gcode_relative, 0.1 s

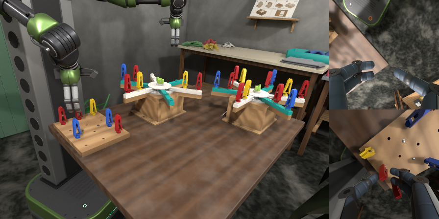R 214 -154 52, 0 0 -100, 68 -74 0, 26, tips 0 -22 146, 12 21 146, -12 21 147. L 303 440 206, 0 0 -100, -47 88 0, 37, tips 0 28 130, 12 -27 131, -12 -26 131. Base. Camera 770 -590 354, -40 82 -42, 89 46 5

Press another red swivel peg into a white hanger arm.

T1 G91 G1 X0.0 Y0.0 Z0.0 A0.0 B0.0 C0.0 S20.2
T1 M100 (thumb) 0.0 3.9 0.0
T1 M100 (index) 0.0 -3.9 0.0
T1 M100 (middle) 0.0 -4.1 0.1
T2 G91 G1 X0.0 Y0.0 Z0.0 A0.0 B0.0 C0.0 S37.7
